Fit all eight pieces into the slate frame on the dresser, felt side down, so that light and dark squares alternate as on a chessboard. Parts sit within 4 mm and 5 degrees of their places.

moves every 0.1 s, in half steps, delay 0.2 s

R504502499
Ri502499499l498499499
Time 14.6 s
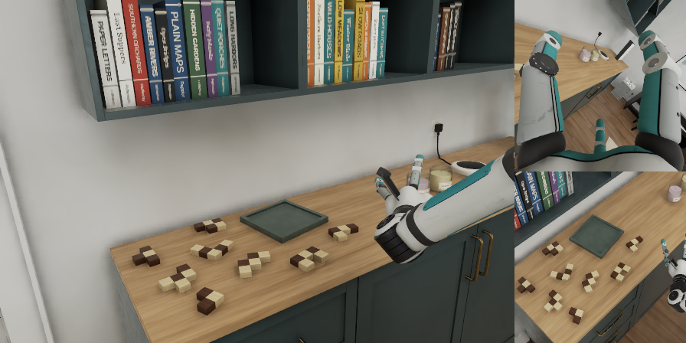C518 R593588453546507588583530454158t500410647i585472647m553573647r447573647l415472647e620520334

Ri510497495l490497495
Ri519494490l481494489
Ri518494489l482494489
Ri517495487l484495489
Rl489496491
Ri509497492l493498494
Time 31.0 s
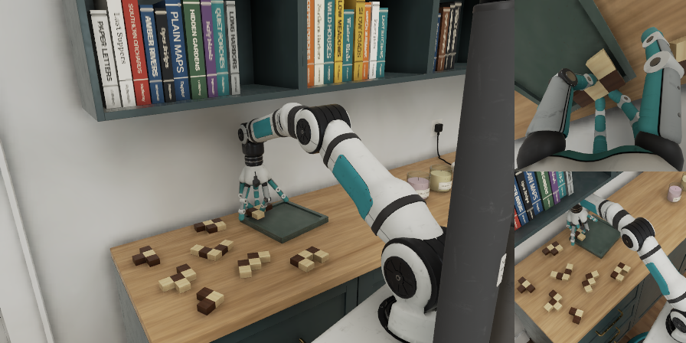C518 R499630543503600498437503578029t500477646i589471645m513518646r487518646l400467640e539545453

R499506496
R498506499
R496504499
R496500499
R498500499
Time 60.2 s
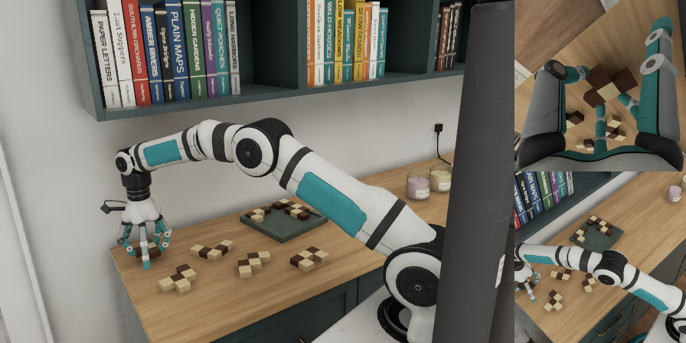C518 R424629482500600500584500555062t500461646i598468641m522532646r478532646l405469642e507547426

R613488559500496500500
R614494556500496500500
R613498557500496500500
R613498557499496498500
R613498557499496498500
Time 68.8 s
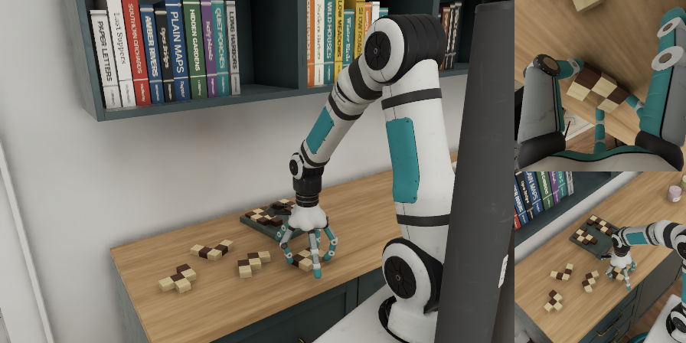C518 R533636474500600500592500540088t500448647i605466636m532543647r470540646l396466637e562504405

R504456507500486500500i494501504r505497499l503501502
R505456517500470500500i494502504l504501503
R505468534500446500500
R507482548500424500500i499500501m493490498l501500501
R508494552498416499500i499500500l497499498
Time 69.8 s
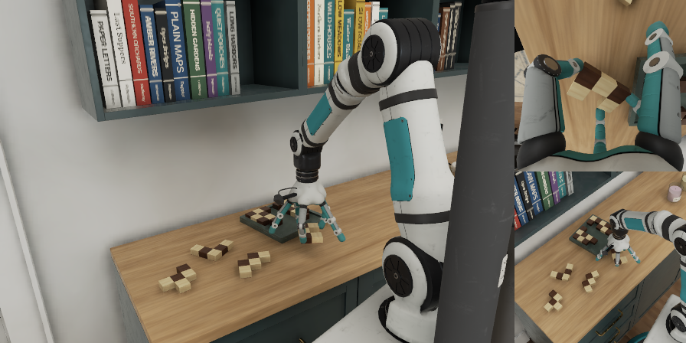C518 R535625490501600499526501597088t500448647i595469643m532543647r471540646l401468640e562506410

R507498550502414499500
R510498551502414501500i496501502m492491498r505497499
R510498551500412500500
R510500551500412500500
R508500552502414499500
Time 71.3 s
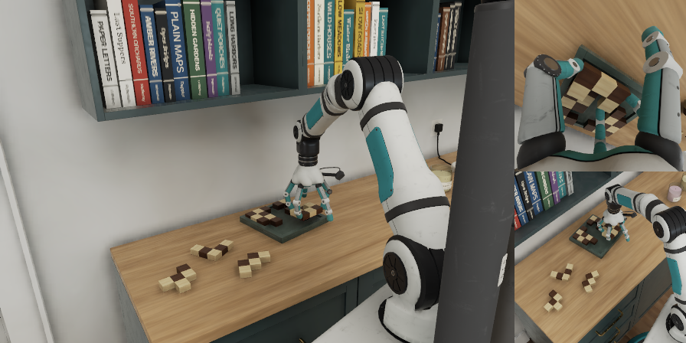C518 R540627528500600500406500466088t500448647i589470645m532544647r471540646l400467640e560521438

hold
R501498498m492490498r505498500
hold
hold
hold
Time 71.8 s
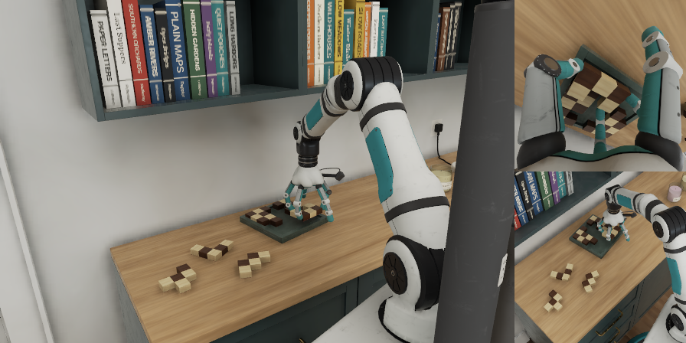C518 R540627528500600500406500466088t500448647i589470645m532544647r470541647l400467640e560521438

hold
hold
R501498496
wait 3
R502500501501502502500
R503502503
R502504501502502501500
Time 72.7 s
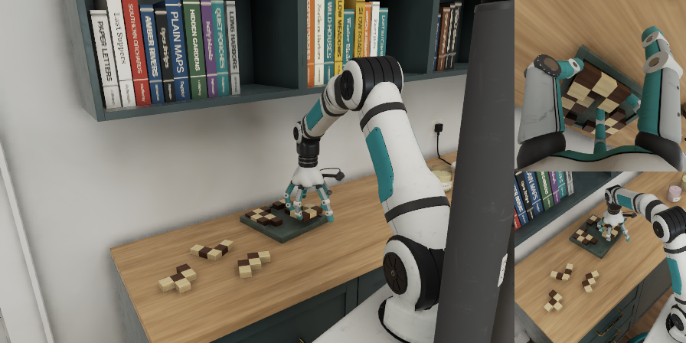C518 R540627528500600500406500466088t500448647i589470645m532544647r470541647l400467640e560521438

R502506499
R501504498
hold
hold
hold
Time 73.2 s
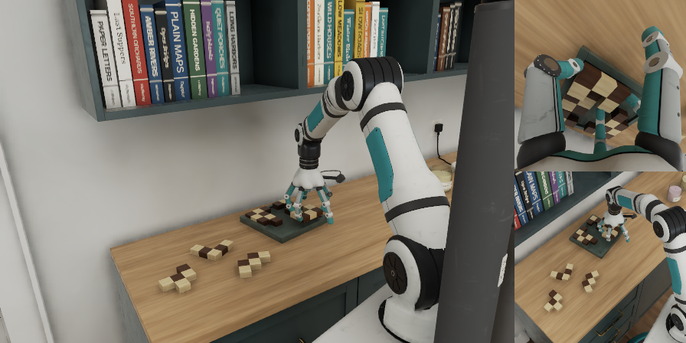C518 R540629529499600502405500468088t500448647i589470645m532544647r470541647l400467640e560521438

R500502500
R498506501
R498508499
R499510498
R504508499500498500500
R506506498
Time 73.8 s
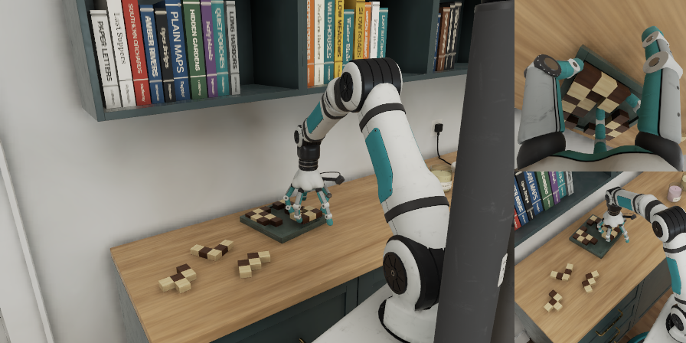C518 R540630529499600502405500468088t500448647i589470645m532544647r470541647l400467640e560522439

hold
R503500497
R503500497
hold
Rt500508499m492490498r506498499
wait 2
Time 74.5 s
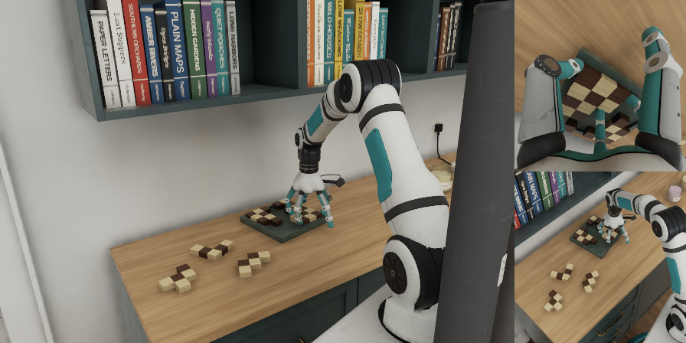C518 R540632529499600502406500467089t500449647i589470645m531545647r470542647l400467640e560522440

Rt500504499m496495499r503499499
Rt500499500m500499500r500499500
Rm501500500r500500501
Rt500499500r500501500
Rt500499500m501500500r500501500
Rt500499500m501501500r500501500
Rt500495500i502500499m503504500r498505500l499500499
Rt500493500i512496493m504504500r497506500l494498495
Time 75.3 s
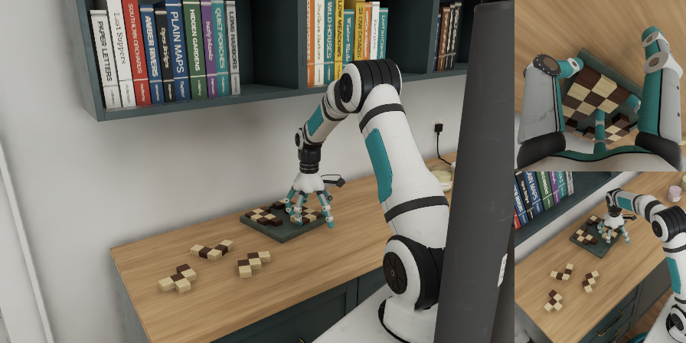C518 R541632529499600501406500467093t500447647i589470645m532546647r468543647l400467640e560522440

Rt500495500i516495490r497505499l491497493
Ri515495490m501500500r499502500l491497493
Ri512496491m499498500l494498495
Ri508498493r500499500l495499496
Rl494498495
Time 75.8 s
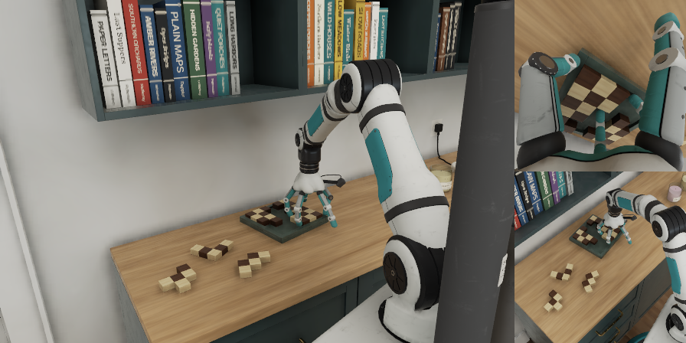C518 R541632529499600501406500467104t500441647i605465635m536549647r465548647l394465635e560522440

Ri503499497
hold
R500490500t500503500m498497500r502498500
R500474500t500507500m496494500r504495500
R489466490500504500500t500510500m494492500r506492500
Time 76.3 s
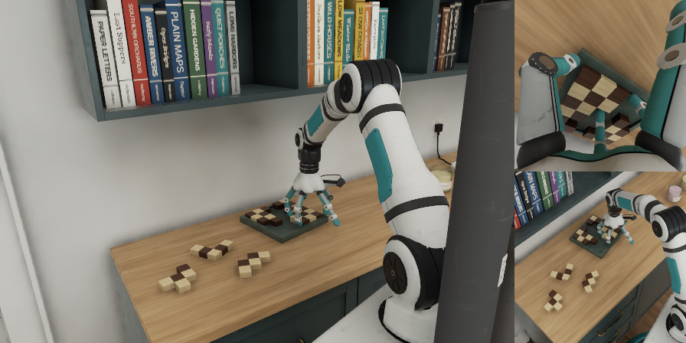C518 R541632529499600501406500467102t500441647i613463629m535548647r465547647l389464631e560522439

R467470478500512500500t500511500m494491500r507491500
R436480461500524500500t500511500m493491500r507491500
R405490447498534501500t500511500m493491500r507491500
R390496436498540501500t500511500m493490500r507490500
R385498435500542500500t500511500m493490500r507490500
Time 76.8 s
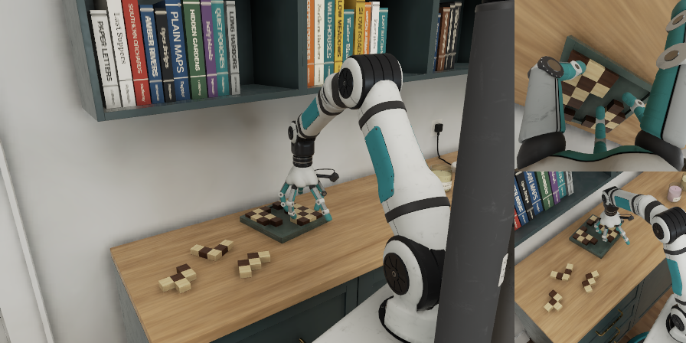C518 R533626525499600502403500477077t500454647i613463629m527538647r473538647l389464631e557519435

R385498434498544501500t500504499i499500501m498497499r502497499
R387496435498544501500t500507498i496502504m496495498r504495498l501500501
R387498435498542501500t500502500i500501500m499498500r502498500l498500498
R385498435499542502500t500502500i501500500m499498500r501498500l498500498
R398504443499538502500t500504499i498501502m498497499r502496499l501500500
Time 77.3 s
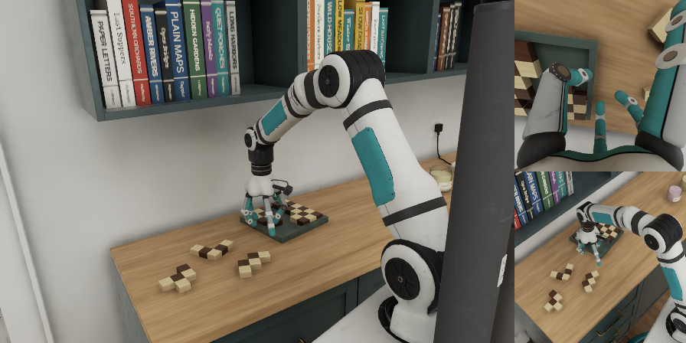C518 R498625506501600501402500521048t500469646i611464631m519526646r481526646l389464631e544517426

R419512451501532502500t500499500i501499499m500501500r499500500l498499498
R444518467501522502500t500502500i500499500m499499500r501498500
R471520483499512502500t500498501i502499498m501501501r499501501
R490516492l496499496
R499508498
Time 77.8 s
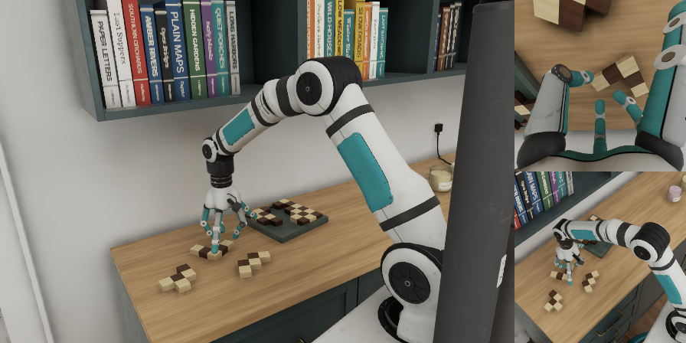C518 R475628493500600501412500548044t500471646i612463630m518525646r482524646l390464632e535520424

R502502499500500500500
Rl497499497
hold
hold
hold
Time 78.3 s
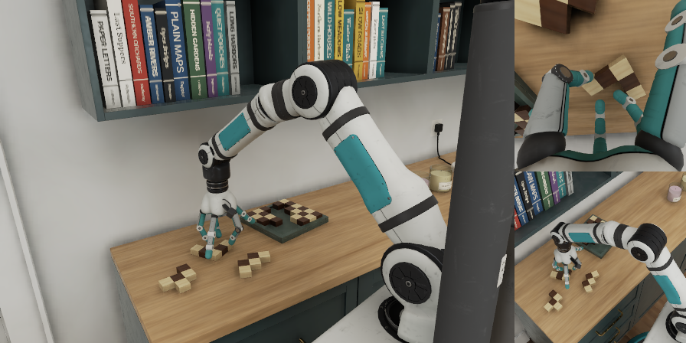C518 R474631492500600500413500549046t500469646i613463629m518525646r482525647l389464631e534521425

hold
R504498501
hold
R504498501
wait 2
R502506499
R502516501500502500500
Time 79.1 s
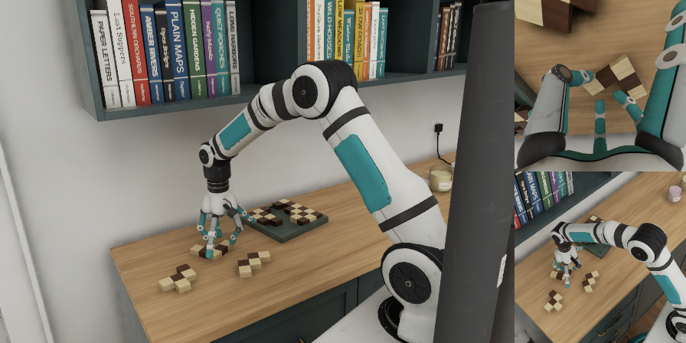C518 R474631493500600500413500549046t500469646i613463629m518525646r482525647l389464631e534521425

R502520501
R502516499
R504510499
R504504499
hold
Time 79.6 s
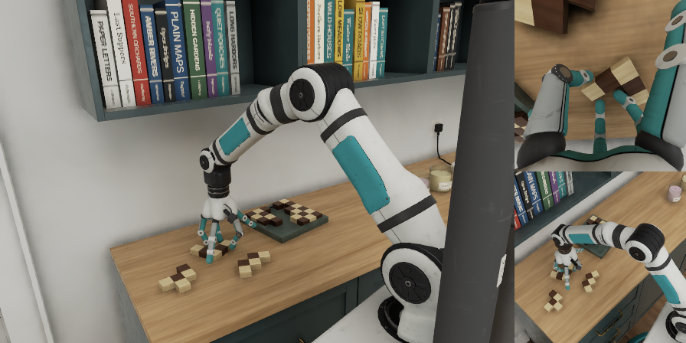C518 R474635493500600500413500550046t500469646i613463629m518525646r482525647l389464631e533522426

hold
Rt500501500m499499500r501499500l499500499
Rt500505500m497496500r503496500
R502498499t500508500m495494500r505493500
Rt500510500m494492500r507492500l498499498
Rt500505500m497496500r503496500
Rt500503498i499501501m499498498r502498498l498499498
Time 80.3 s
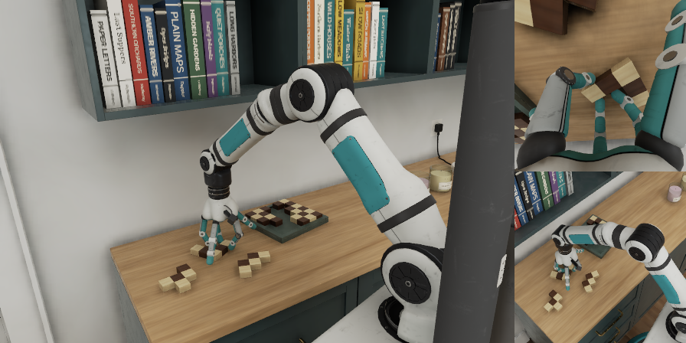C518 R474635493500600500413500550032t500476647i613463629m514520647r486520647l390464632e533522426

Rt500506496i494502505m498496497r502495496l502501501
Rt500508496m497495497r503494496l506502505
Rt500507496i494502505l507502506
Rt500508497i494502505m497495498r503494498l505501504
Ri494502505l503501502
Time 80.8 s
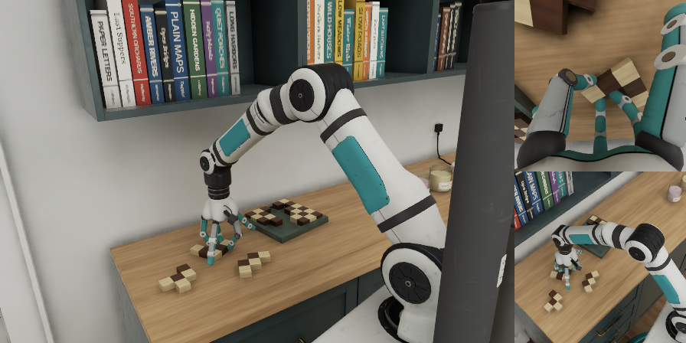C518 R474635493500600500413500550030t500478646i607465634m513519646r487519646l396466637e533522426

Rt500507497i494502504
Ri494502504r503493497l502501501
R502496499i493502504m498494497l503501502
R502482499i493502504l504501503
R504466501i493502504r502493497l505502503
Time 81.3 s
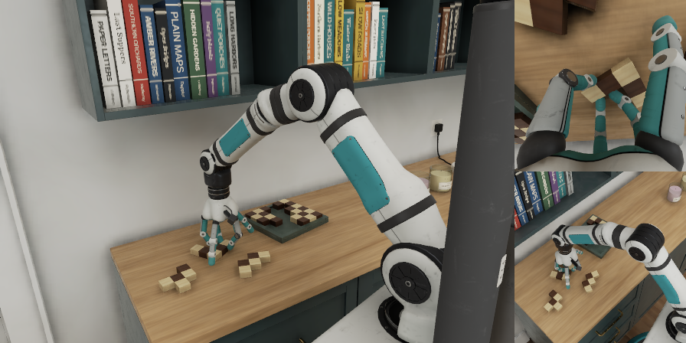C518 R474635493500600500413500550029t500478646i598468641m513519646r487519646l401468640e533522426

R516456506500502500500t500508496i494502503m498495498l502501501
R535456513498506501500l499500499
R570466529498514501500i497501501l501500500
R603480545500520500500
R617490551500522500500l504501502
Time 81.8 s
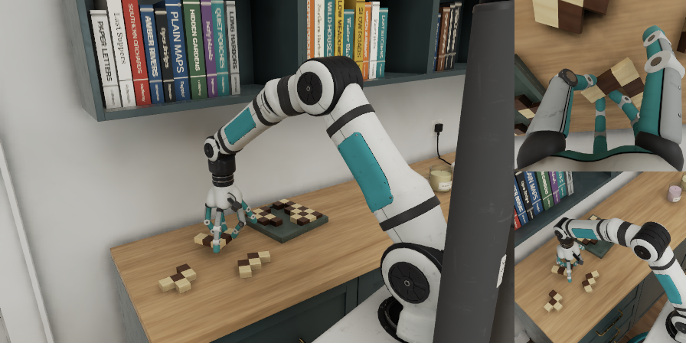C518 R479626495500600500415500553029t500478646i590471645m513519646r487518646l404469642e537519424

R617496551498522501500l504501502
R617500549498524501500
R612500549500522500500
R598500540500518500500m499494498r501493497l502501501
R577502531500516500500
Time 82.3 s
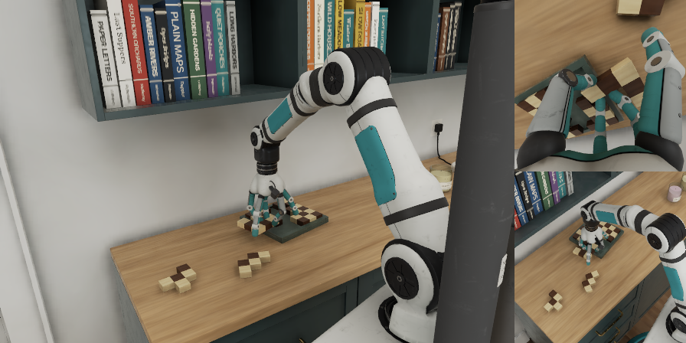C518 R511625509499600499429500570029t500478646i589471645m513519646r487518646l409470644e549516427

R551506521500510500500
R530508511501506498500
R513506503
R504502499500500500500
hold
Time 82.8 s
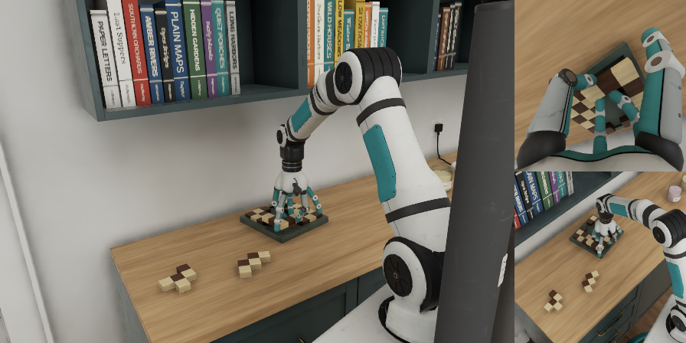C518 R526627516499600499437500577029t500477646i589471645m513519646r487518646l410471645e556516431

hold
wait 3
R499500498
hold
R501498498
hold
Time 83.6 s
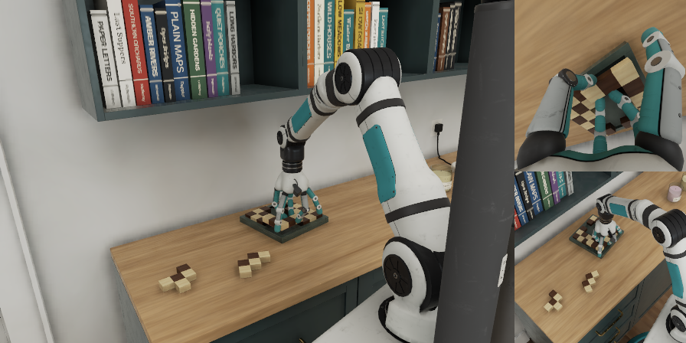C518 R526627515499600499436500577029t500477646i589471645m513519646r487518646l410471645e556517431

hold
R500500500499498502500
R501504502497498505500
R502506501
R502508499
R502510499
R502512501m500494498r500493497l501500500
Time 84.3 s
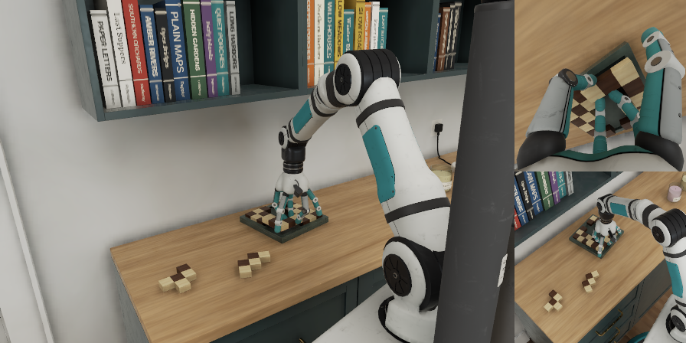C518 R526628516497600497436500577029t500477646i589471645m513519646r487518646l410471645e556517432

R503508503
hold
hold
R501498498
hold
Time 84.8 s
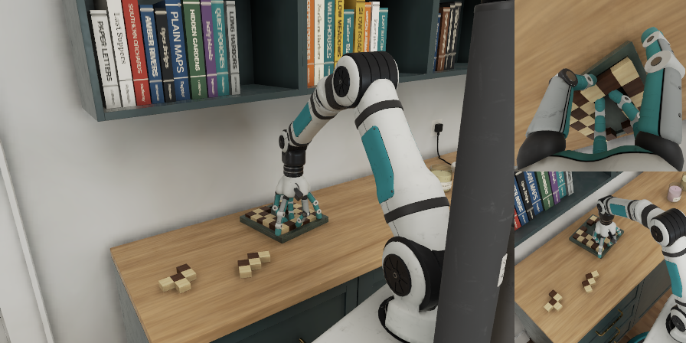C518 R527631516497600497436500577029t500477646i589471645m513518646r486518646l411471645e556518433

hold
Rt500507497m500495499r500495499
Rt500502499m500498500r500498500
Rt500499500m500501500r499500500
hold
Rm501501499r499501499
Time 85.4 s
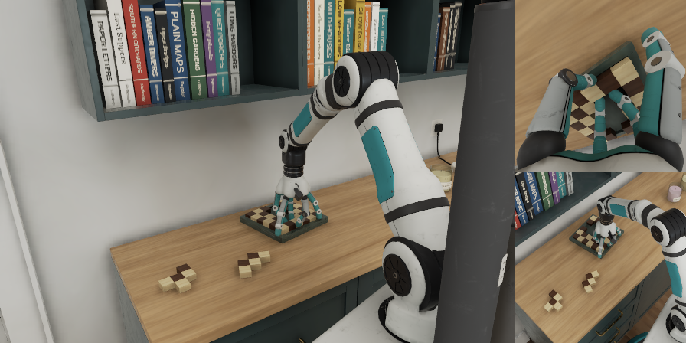C518 R527631516497600497436500577030t500477646i589471645m513519647r486518646l411471645e556518433

Rt500499500
Rt500497500m502503500r498503500
Rt500497499m502502500
Ri506498497l494498497
Rt500499500i515495492m501501500l486495492
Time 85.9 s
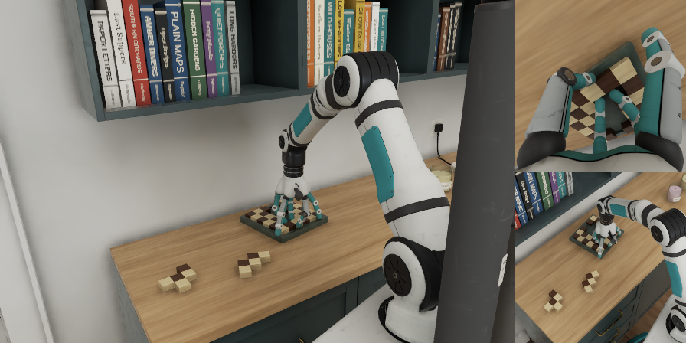C518 R527631516497600497436500577035t500474647i589471645m514520646r485520646l411471645e556518433

Ri516495491m501501501l484495490
Ri514495490r500501501l485495490
Ri509497493l490497492
Ri507498494l493498494
Ri505499496
